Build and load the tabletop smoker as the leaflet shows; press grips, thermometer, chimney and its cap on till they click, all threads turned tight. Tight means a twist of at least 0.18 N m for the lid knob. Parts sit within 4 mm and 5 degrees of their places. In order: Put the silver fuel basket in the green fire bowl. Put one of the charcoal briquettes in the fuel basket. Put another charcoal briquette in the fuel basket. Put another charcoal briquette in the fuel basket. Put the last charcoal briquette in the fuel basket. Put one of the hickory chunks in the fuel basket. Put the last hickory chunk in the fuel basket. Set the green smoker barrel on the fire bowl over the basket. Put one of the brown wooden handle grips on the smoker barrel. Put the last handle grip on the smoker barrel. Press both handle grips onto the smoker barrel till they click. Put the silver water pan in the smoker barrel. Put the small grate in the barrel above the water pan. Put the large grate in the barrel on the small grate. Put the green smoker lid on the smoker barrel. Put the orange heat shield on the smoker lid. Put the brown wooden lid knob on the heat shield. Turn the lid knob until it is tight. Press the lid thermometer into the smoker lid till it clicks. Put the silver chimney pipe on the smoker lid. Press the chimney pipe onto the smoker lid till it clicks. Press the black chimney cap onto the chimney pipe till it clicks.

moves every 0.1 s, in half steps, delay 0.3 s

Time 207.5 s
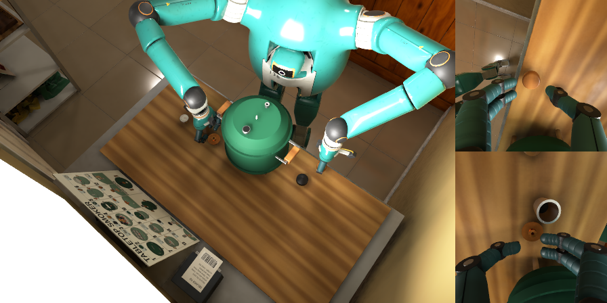C566 R466792400509600499556495582027t500477629i512521630m488521630e423703458 L566790369499600501460500409046t500532645i512469646m488469647e625688386

hold
R500514500
R498530499e503508488
R501538498
R503532499
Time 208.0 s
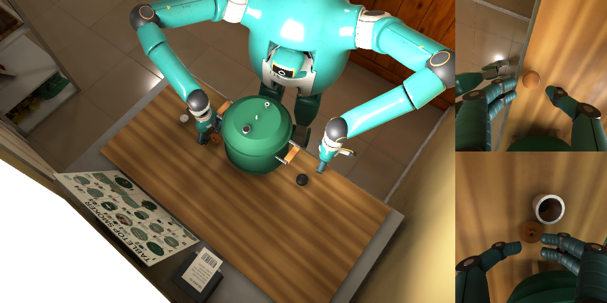C566 R467795400509600499556496582026t500478629i512521630m488521630e423705456 L566790369499600501460500409046t500532645i512469646m488469647e625688386

R502518501
hold
hold
hold
hold
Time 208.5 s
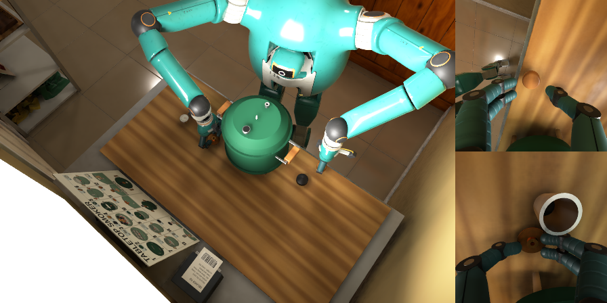C566 R468802400509600499556495582026t500478629i512521630m488521630e424708453 L566790369499600501460500409046t500532645i512469646m488469647e625688386

hold
R500502500t500505500i500495500m500496500
hold
Rm500496500
Rt500503500i500495500m500496500
Ri500495500m500496500
Rt500502500m500496500
Rt500503500i500495500m500496500
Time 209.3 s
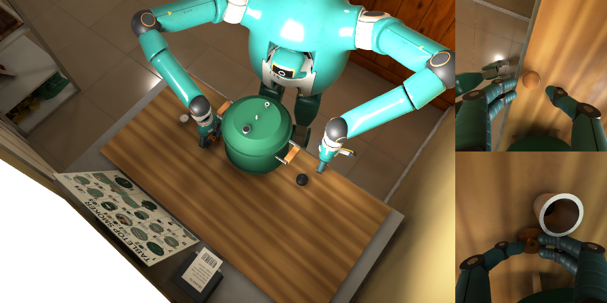C566 R468803400509600499556496582018t500482629i512517630m488518630e424708453 L566790369499600501460500409046t500532645i512469646m488469647e625688386

Rt500503500i500495500m500496500
Rt500504500m500496500
Rt500499500i500495500m500501500
Ri500495500m500501500
Ri500494500
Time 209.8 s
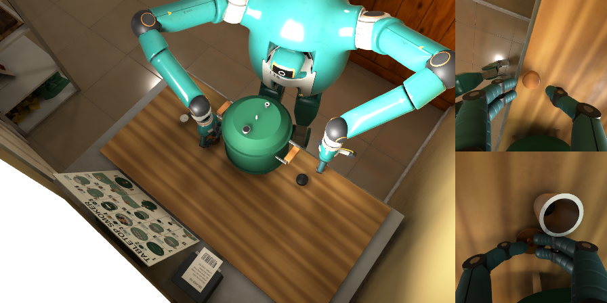C566 R468803400509600499556496582009t500486629i512511630m488513630e424708453 L566790369499600501459500409046t500532645i512469646m488469647e625688386

R500502500t500503499i500500499m500498499
R500502500t500505498i500500498m500496498
Rt500506498i500500498m500495498
R500502500t500504499m500496499
Rt500503499i500500501
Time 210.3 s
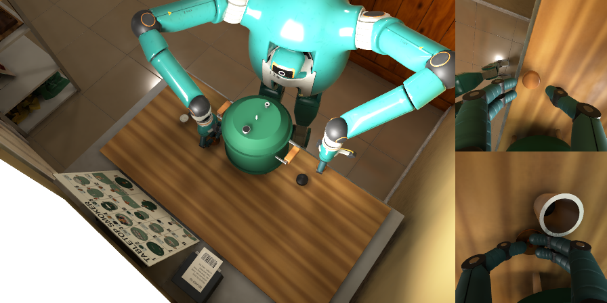C566 R468803400509600499556496582007t500485629i512505631m488513631e424708453 L566790369499600501459500409046t500532645i512469646m488469647e625688386

R500504500i500501500m500495498
hold
R500502500i500500499m500494497
Rt500503499
Ri500499500m500493497
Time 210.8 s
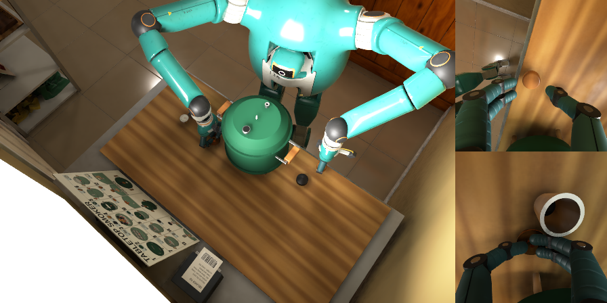C566 R468803400509600499556496582006t500487629i512506630m488514632e424709453 L566790369499600501460500409046t500532645i512469646m488469647e625688386

Rt500504498m500493496
Ri500498500m500492496
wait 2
R496474500
R490446498
R482422492t500503499i500501500m500493496
R474412489
R467404486e498464530
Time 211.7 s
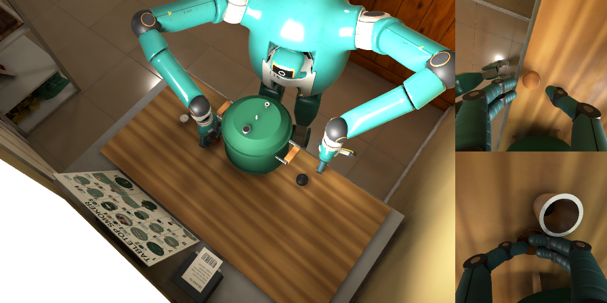C566 R467801400509600499556495582005t500487629i512505629m488514632e424708454 L566790369499600501459501409046t500532645i512469646m488469647e625688386

R463402484m500494497e502462525
R464398482e504466521
R464398482e506470516
R464398482e508472512
R464400482e511472505
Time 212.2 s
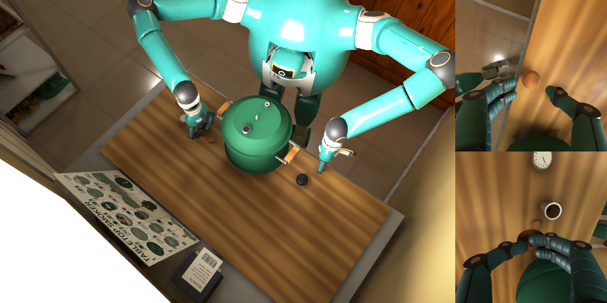C566 R460777397510600499556495582005t500486630i512505629m488513631e423699462 L566790369499600501459500409046t500532645i512469646m488469647e625688386

R469400480501500503500
R479400478
R500410474501506503500t500504497
R518430473502516501500t500505497m500493497
R531452474501532503500m500494497e529474473
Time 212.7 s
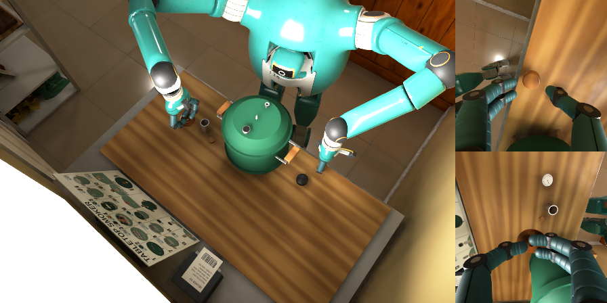C566 R451749393510600499556495582005t500486630i512505629m488513631e425691465 L566790369499600501459501409046t500532645i512469646m488469647e625688386

R539466475501546503500t500504498i500501501e532470477
R547478477503554503500e533474475
R556486476500554504500e534476471
R565496476500554504500e537478470
R572496474499554502500e541476470
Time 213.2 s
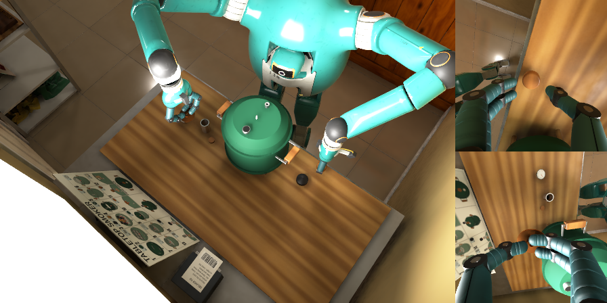C566 R456731386508600498573495568006t500486630i512505629m488513631e432684458 L566790369499600501459500409046t500532645i512469646m488469647e625688386

R574498475499554502500
R573504481500554500500
R575498489497554501500
R574500495499554502500e547474481
R573500503500554500500e546470489
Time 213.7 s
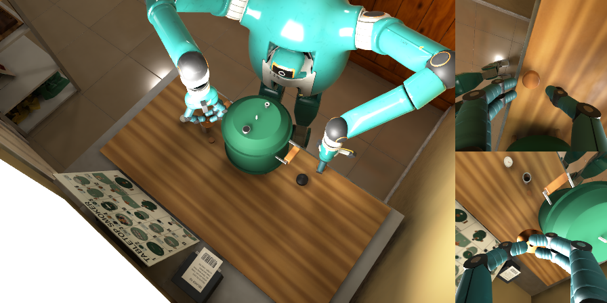C566 R473730379503600496597498524005t500487630i512505629m488513631e443678450 L566790369499600501459501409046t500532645i512469646m488469647e625689386

R571500511498554499500
R569502521497554501500
R569498527496554500500t500504497
R561500531496548498500t500505497m500493496
R551500528498540499500i500500501e534474508
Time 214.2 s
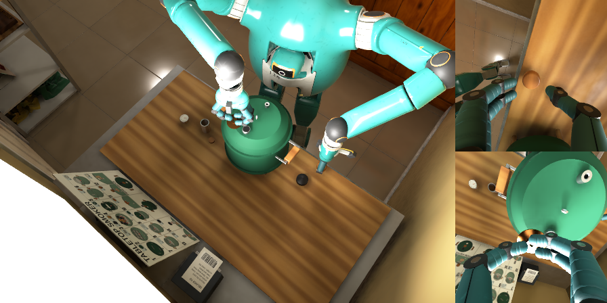C566 R493730379500600494597499474006t500487630i512505629m488513631e455671446 L566790369499600501459501409046t500532645i512469646m488469647e625688386

R528500516498524499500i500501501e525480507
R510500507t500504497m500494496e511490505
R500502500501502498500
R498500499
R500500500501500503500i500502501
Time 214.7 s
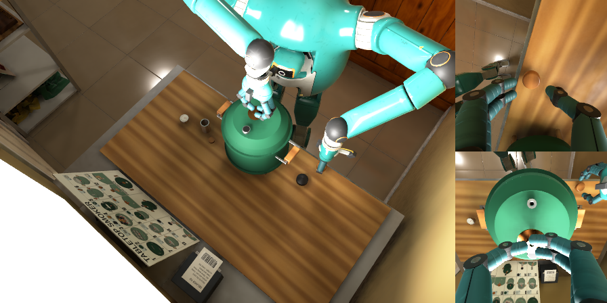C566 R508729385497600492580498439005t500487630i512505629m488513631e464664448 L566790369499600501459500409046t500532645i512469646m488469647e625688386

R502510501499500513500
R504522500496500520500
R504526500497498516500
R502520501
R500512500500500500500
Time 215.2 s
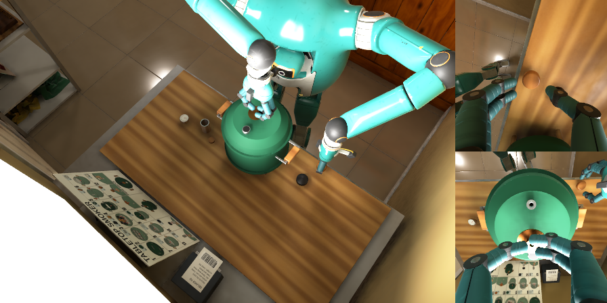C566 R508730385493599492579500439006t500487630i512505629m488513631e465664447 L566790369499600501459500409046t500532645i512469646m488469647e625688386

hold
hold
hold
R500510500
R499518502t500503498i500501501m500495497
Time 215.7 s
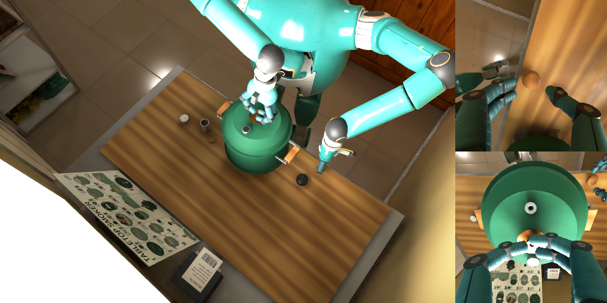C566 R508735385487599491579505439006t500487630i512505629m488513631e468664446 L566790369499600501459500409046t500532645i512469646m488469647e625688386

R502516501501500498500t500501499m500498499
R502508501t500499500i500501500m500501500
R500502500t500498500i500502500m500502500
Rt500496500i500504500m500504500
Rt500493500i500511501m500507500
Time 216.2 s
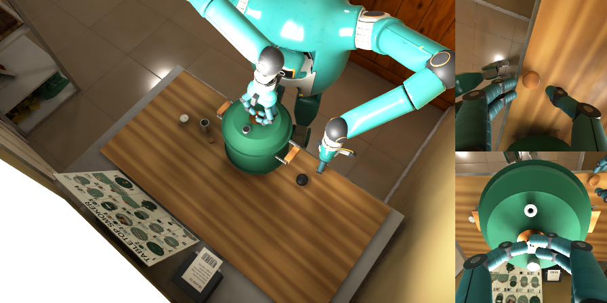C566 R508737385487599491579505439006t500487630i512506629m488513631e468664445 L566790369499600501460500409046t500532645i512469646m488469647e625688386

Rt500495500i500511501m500504500
Ri500509501
hold
R500496500 L500500500500494500500
R502474505 L500500500500470500500e510510498
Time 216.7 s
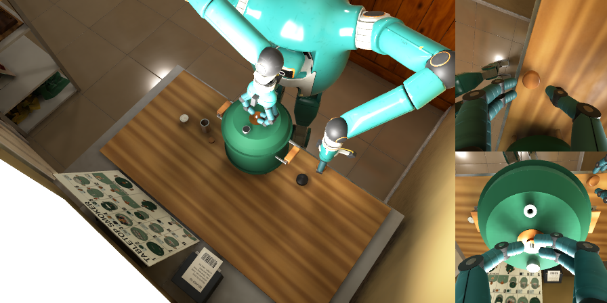C566 R508738385488599491579504439019t500481630i512514630m488519631e468665445 L566790369499600501460500409046t500532645i512469646m488469647e625688386

R502454516 L500500500500446500500
R492462549501500498500 L503502499500432500500
R479482580504500495500 L501500498500434500500
R468494599506500492500e426500560 L498500499500458500500
R466498605506500492500e416516558
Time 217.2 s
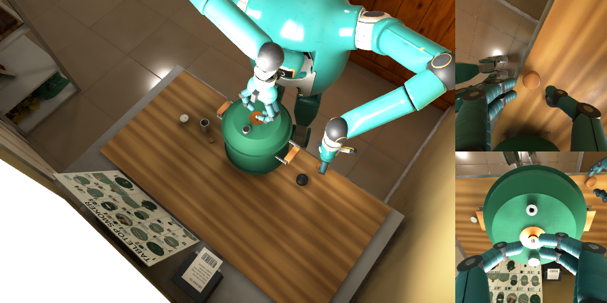C566 R508732387488599491579504439022t500480630i512518630m488519631e467663447 L566790369499600501480501402046t500532645i512469646m488469647e626689386

R468500606506502492500e419522561
R468500604508502492500e427524564 L502502501
R471496597507500494500e433528560
R474498587505500493500e444530554
R479502565504500495500
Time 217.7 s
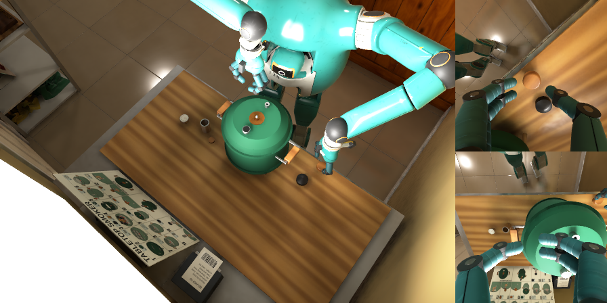C566 R501730413494600494579501439022t500480630i512518630m488519631e448664463 L566790369499600500511501401046t500532645i512469646m488469647e626689386

R485502544504500495500
R494500524
hold
hold
hold
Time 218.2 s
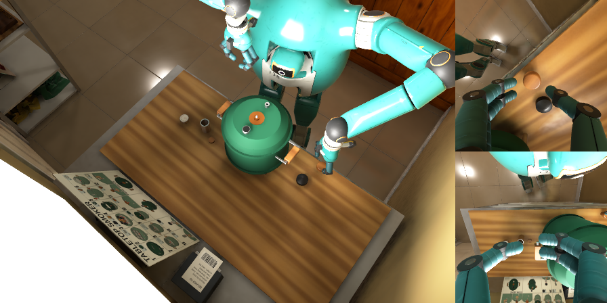C566 R495730433500600498579499439022t500480630i512518630m488519631e435670477 L566790369499600500511500401046t500532645i512469646m488469647e626688386

L503514497e505516493
L506530496498500499500e510532487
L506536496
L501530498t500496500i500504500m500504500
L500520500t500495500m500505500
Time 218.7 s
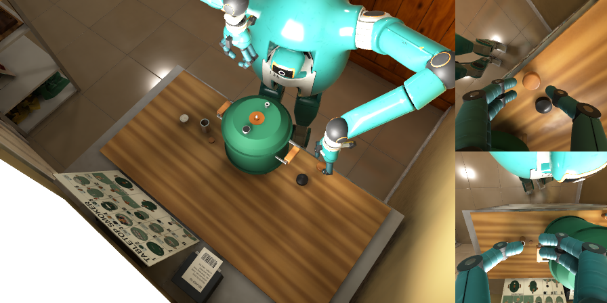C566 R495730434500600499579499439022t500480630i512518630m488519631e434671478 L566791369499600500511500401046t500532645i512469646m488469647e626690386

Li500505500
L500502500t500495500i500504500m500505500
Lt500495500i500504500m500505500
Lt500495500i500504500m500505500
Lt500495500i500504500m500505500
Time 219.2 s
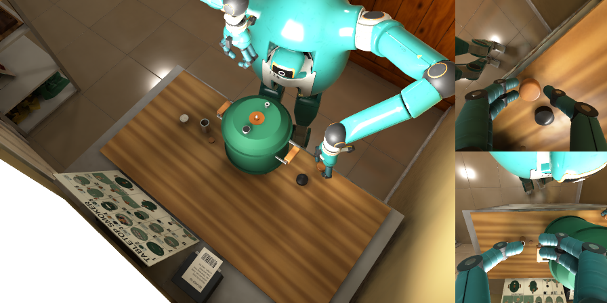C566 R495730434500600499579499439022t500480630i512518630m488519631e434671478 L567798368499600500511500401038t500528645i512473646m488473646e626695383

Lt500500501i500504500m500501500
Lt500501500i500504500
Lt500493498i500504499m500506499
Lt500478491i500513496m500516495
L500496500t500472487i500518493m500521492
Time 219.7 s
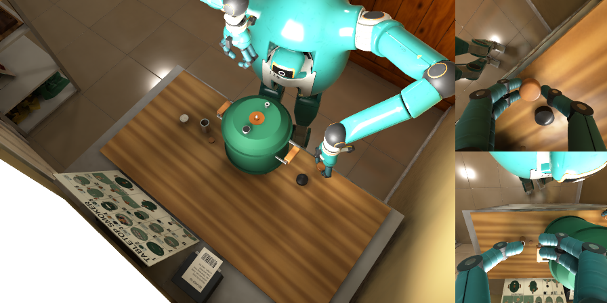C566 R495730434500600499579499439022t500480630i512518630m488519631e434671478 L567798368499600499511500401029t500523646i512478646m488477647e626695383

L497474501500498500500t500474488
L495448502500494500500i500520493m500521492
L488422503501486498500
L481406505501478498500
L473398506500472500500
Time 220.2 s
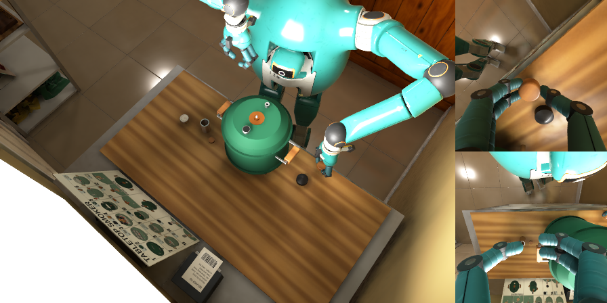C566 R495730434500600499579499439022t500480630i512518630m488519631e434671478 L567796368499600499512500401025t500520644i512479646m488478647e626694384

L473398506500470500500e495454526
L473396506500470500500e490450528
L473396506500470500500
L473396506500472500500
L473398506501472498500
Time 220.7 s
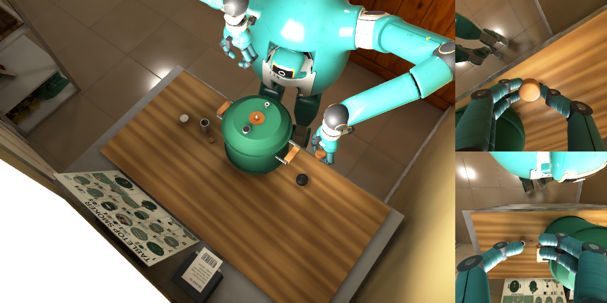C566 R495730434500600499579499439022t500480630i512518630m488519631e434671478 L561771370500600499532499405025t500520645i512479646m488478647e628683390

L475398507501470498500
L473398508500470500500
L463402510500470500500e465460526
L449412513500468500500e446460525
L427440519500466500500e429466519
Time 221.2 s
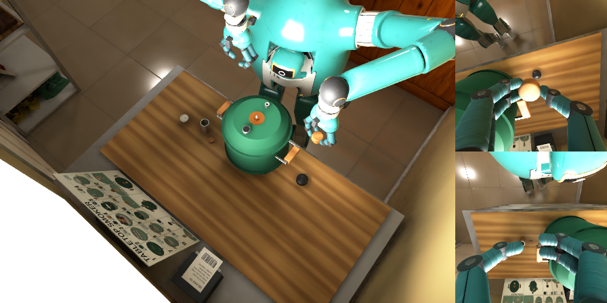C566 R495730434500600499579499439022t500480630i512518630m488519631e434671478 L554743372500600499557499418025t500520645i512479646m488478647e624672397

L409470524500466500500t500474489i500521492m500523491
L399484528500470500500t500475489
L398496530500472500500t500476490i500520493m500522492
L400502529499472502500
L406500525499474502500
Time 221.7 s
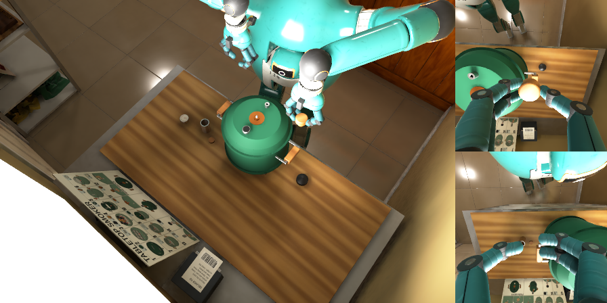C566 R495730434500600499579499439022t500480630i512518630m488519631e434671477 L538723376501600499579499438025t500520645i512479646m488478647e608663403

L423500521500478500500
L445500516500484500500
R500500500 L473500508499492502500
L492500503
hold
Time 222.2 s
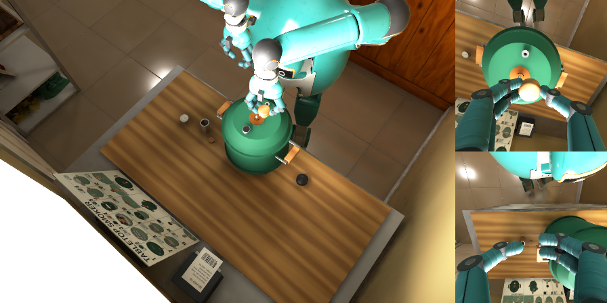C566 R495730434500600499579499439022t500480630i512518630m488519631e434671477 L512723384501600500591499459025t500521645i512479646m488479647e584663406

hold
L501514503501502503500
L501528507500502504500
L502528505498502504500
L501522503
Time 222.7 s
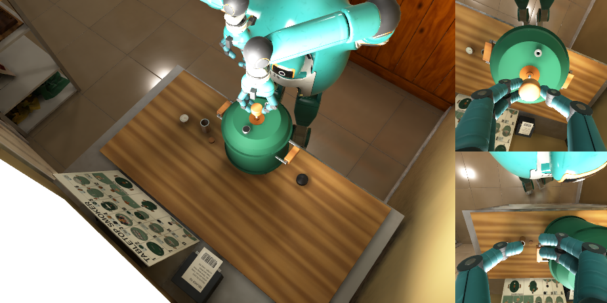C566 R495730434500600499579499439022t500480630i512518630m488519631e434671478 L509723385501600499593499463025t500521645i512479646m488479647e581663407

L502512501
hold
hold
L500500500500502500500
L500506500500516500500t500474488i500521491m500523491
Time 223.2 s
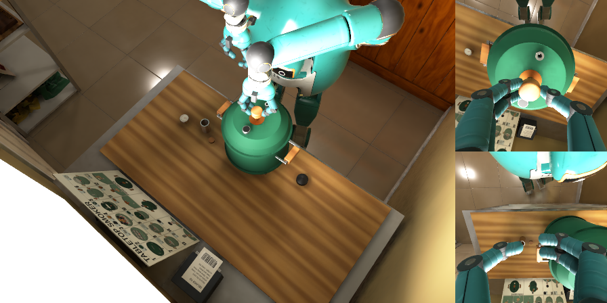C566 R495730434500600499579499439022t500480630i512518630m488519631e434671478 L509729386498600499592501462025t500521645i512479646m488479647e583663406

L498514499500534500500t500475489i500520492m500522492
L498518499500556500500t500474488i500521491m500522491
L498518499499576497500t500471486i500523491m500525490
L498516499499588497500t500467483i500525489m500527488
L496514498499590497500t500466481i500526489m500528488
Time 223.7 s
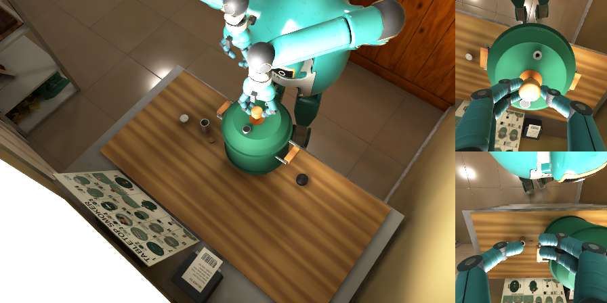C566 R495730434500600498579499439022t500480630i512518630m488519631e434671478 L509729386498600499587502451025t500521645i512480646m488479646e583664404

L496512500497590497500
L496510500497590497500
L496510500499590497500
L497510503498590499500
L497510503496590498500
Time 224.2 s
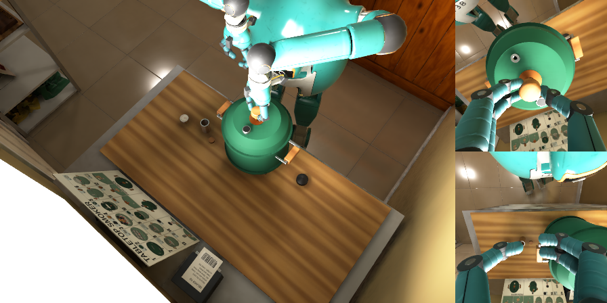C566 R495730434500600499579499439022t500480630i512518630m488519631e434671477 L509729386498600499528500404024t500521645i512480646m488479646e584670398

L497510503496590498500
L497510503496590498500
L497512503496590498500
L498512506497590497500
L498510506497590497500
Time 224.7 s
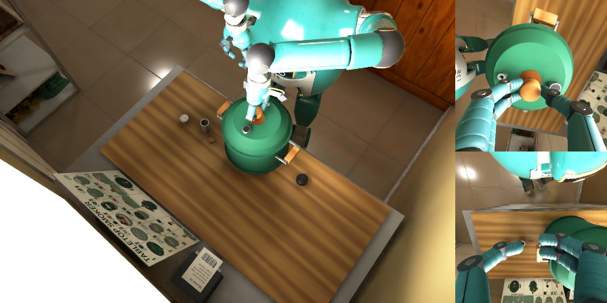C566 R495730434500600499579499439022t500480630i512518630m488519631e434671478 L509729386498600499449498414024t500521645i512480646m488479646e585675393

L498510504498590499500
L498512504498590499500
L500510504498590499500
L500510504498590499500
L500510504498590499500
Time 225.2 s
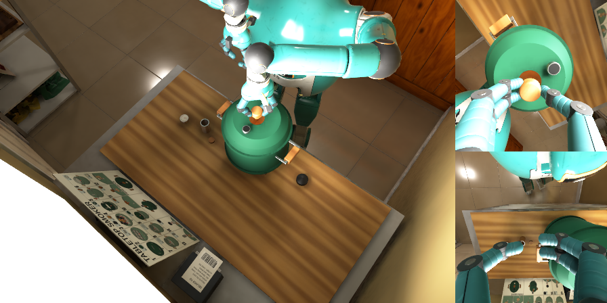C566 R495730434500600499579499439022t500480630i512518630m488519631e434671478 L508729386498600499402498479024t500521645i512480646m488479646e584681389

L501512503498590499500
L503512503498590499500
L503512503499590497500
L503512503497590497500
L504510502498588499500
